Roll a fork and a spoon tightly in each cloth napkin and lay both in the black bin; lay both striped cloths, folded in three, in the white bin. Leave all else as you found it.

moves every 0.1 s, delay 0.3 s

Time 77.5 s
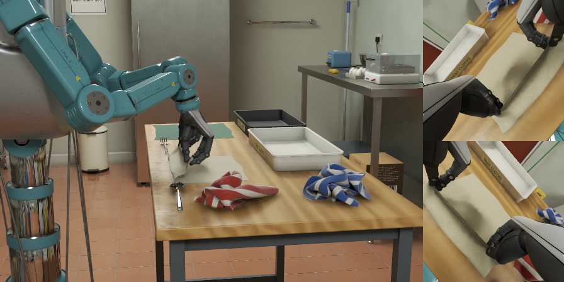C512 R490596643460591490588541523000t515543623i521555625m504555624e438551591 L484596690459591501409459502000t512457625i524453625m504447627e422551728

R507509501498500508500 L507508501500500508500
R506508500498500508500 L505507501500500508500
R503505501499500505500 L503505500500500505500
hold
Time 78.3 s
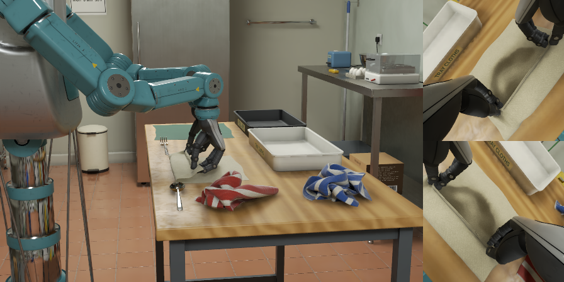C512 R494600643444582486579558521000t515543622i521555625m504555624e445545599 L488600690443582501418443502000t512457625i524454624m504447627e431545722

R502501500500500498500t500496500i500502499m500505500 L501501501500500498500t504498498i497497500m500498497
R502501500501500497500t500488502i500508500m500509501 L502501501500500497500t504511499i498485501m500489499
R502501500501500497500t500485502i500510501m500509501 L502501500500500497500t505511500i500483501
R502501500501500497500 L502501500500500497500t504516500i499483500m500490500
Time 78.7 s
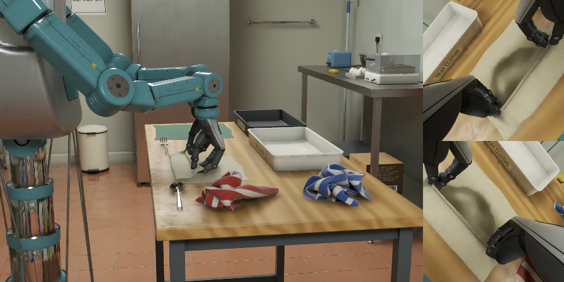C512 R494601643446583486580556521000t515543622i521555625m504556624e445545598 L488601690444583501417444502000t511457625i522452625m504446627e430545723

R502501501501500497500 L502501500500500497500t501509500i499491499m500495499
R502501501501500497500 L502501500500500497500t500504500i499498500
R502501500501500497500t500498500i500502500m500502500 L503500500500500496500t499501500i500500499
R504500500501500494500t500496500i500504500m500504500 L504500501500500494500t499504500i500497500m500496500
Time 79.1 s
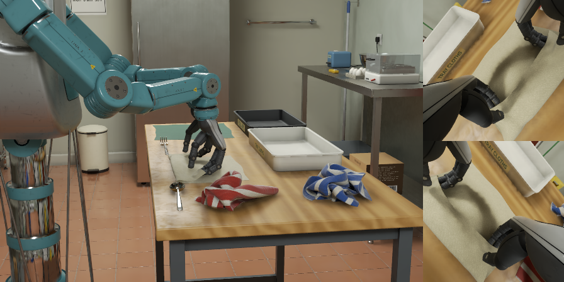C512 R495601643449585487582552522021t515529624i521565626m504565625e444546597 L489601690448585501415448502022t516472624i521434626m504435625e429546723

R505500500502500491500 L505501501500500491500
R505501501503500490500 L505501501500500490500t500503500
R505501500503500490500 L505501501500500490500
R506501500503500490500 L505501501500500490500
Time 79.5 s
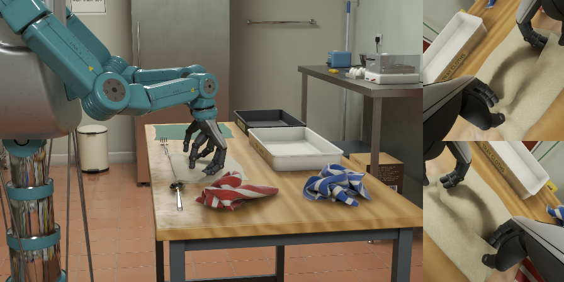C512 R497601643457589488587545523028t515525624i521568626m504568625e442547595 L491602690455590501410455502028t515475624i521432625m504431625e427547725

R505501501503500490500 L505501501500500489500
R505501501503500490500 L505501501500500489500
R505501500503500490500 L505501501500500490500
R506501500503500490500 L505501500500500490500
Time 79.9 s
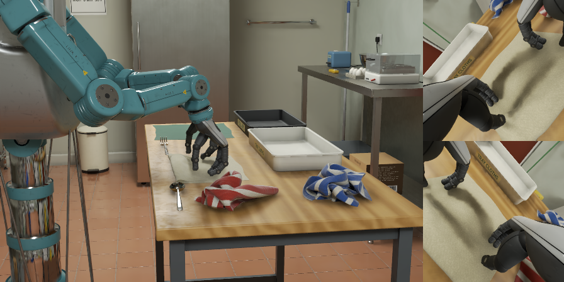C512 R500602644471595492592530524029t515525624i521569626m504569625e439550591 L494602691470595501405470502030t515476624i521431625m504430625e422550728

R506501501502500491500t500497500i500503500m500503500 L506501501500500490500t500503500i500497500m500497500
R508499501502500493500t500492500i500508500m500509500 L509499502500500492500t500509500i500491500m500492500
R511497502502500494500t500489500i500511500m500511500 L512496502500500494500t500510500i500489500m500490500
R514496501501500495500 L514495501500500495500t500508500
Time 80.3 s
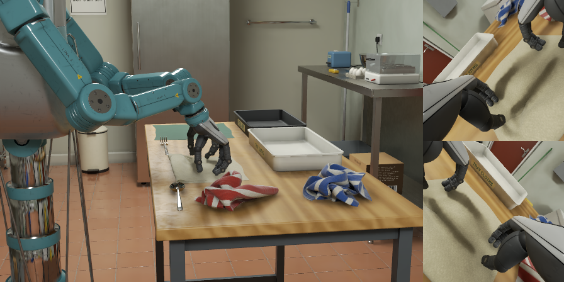C512 R503603644484599496595516525030t515524624i521570626m504569625e435552588 L497603691484599501401484502031t515476624i521430625m504430625e418552730

R515497502501500496500 L514497501500500496500
R514498502501500496500 L514498502500500496500i500499500
R514499502501500496500 L514499503500500496500
R514500501501500496500 L514500503500500495500
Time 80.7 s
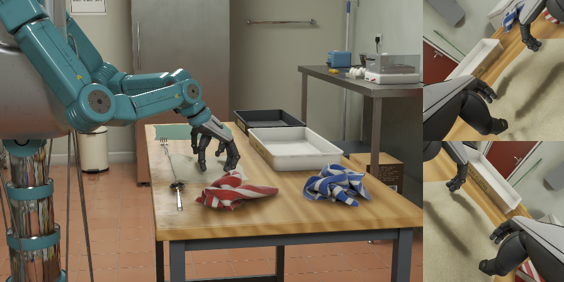C512 R508601645492600498596509526051t515514624i521580626m504580625e436552589 L503601692492600500400492502051t515486624i521420625m504420625e419552729

R514501502502500496500 L514501502500500495500
R514503502502500495500 L514503501500500496500
R513504502501500496500 L513504501500500496500
R508503501 L508503501
